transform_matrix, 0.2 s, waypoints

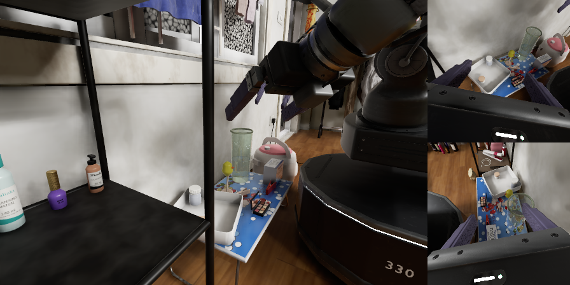R 439 29 475, 0 72 -69, 98 13 14, 94. L 266 468 499, 72 -41 -56, -54 -84 -7, 110. Camera 95 827 553, 59 -76 -28, -79 -62 0
right matrix: -0.184 0.983 0.003 0.439 0.681 0.125 0.721 0.029 0.709 0.135 -0.693 0.475; gripper: 0.094
left matrix: 0.444 -0.539 0.716 0.266 -0.355 -0.840 -0.411 0.468 0.823 -0.072 -0.564 0.499; gripper: 0.110

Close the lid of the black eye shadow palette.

right matrix: -0.217 0.972 0.089 0.414 0.735 0.103 0.671 0.061 0.643 0.211 -0.736 0.445; gripper: 0.077
left matrix: 0.443 -0.539 0.717 0.266 -0.356 -0.839 -0.411 0.468 0.823 -0.073 -0.563 0.499
